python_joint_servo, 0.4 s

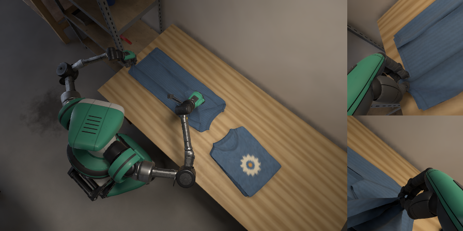R joints 117 61 -74 110 66 -75 47, 629 -218 954, 21 1 -98, 98 6 21, 0, tips 15 48 121, 22 57 125, 4 55 124, -12 51 121, -28 53 109. L joints 89 67 -50 114 68 -87 41, 572 274 872, -6 -1 -100, -100 -1 6, 0, tips 14 -50 120, 22 -57 126, 3 -57 125, -13 -50 122, -28 -52 109. Torso joints 90. Base. Camera 207 -436 2077, 23 21 -95, 68 -74 0
right.servo_j([2.042, 1.068, -1.288, 1.923, 1.144, -1.308, 0.813])
right.gripper.move(0.000)
right.move_thumb(0.015, 0.048, 0.121)
right.move_index(0.022, 0.057, 0.125)
right.move_middle(0.004, 0.055, 0.124)
right.move_ring(-0.012, 0.051, 0.121)
right.move_little(-0.028, 0.053, 0.109)
left.servo_j([1.557, 1.172, -0.874, 1.995, 1.185, -1.511, 0.721])
left.gripper.move(0.000)
left.move_thumb(0.014, -0.050, 0.120)
left.move_index(0.022, -0.057, 0.126)
left.move_middle(0.003, -0.057, 0.125)
left.move_ring(-0.013, -0.050, 0.122)
left.move_little(-0.028, -0.052, 0.109)
torso.move(0.090)
base.move(0.000, 0.000, 0.000)

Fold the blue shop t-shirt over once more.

right.servo_j([2.000, 0.963, -1.312, 1.746, 1.147, -1.281, 0.742])
right.move_thumb(0.021, 0.080, 0.099)
right.move_index(0.019, 0.032, 0.113)
right.move_middle(0.005, 0.044, 0.119)
right.move_ring(-0.012, 0.052, 0.121)
left.servo_j([1.569, 1.108, -0.895, 1.906, 1.176, -1.539, 0.688])
left.move_thumb(0.021, -0.080, 0.100)
left.move_index(0.020, -0.032, 0.113)
left.move_middle(0.005, -0.044, 0.119)
